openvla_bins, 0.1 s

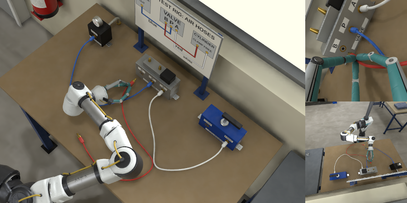R -110 -70 1723, 70 -27 66, -37 64 67, 3, tips 0 -6 198, 7 3 199, -9 4 199. Base. Camera 1556, 3 -46 -89

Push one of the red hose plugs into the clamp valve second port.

128 128 128 128 128 128 0 128 128 128 128 128 128 128 128 128 128 128 128
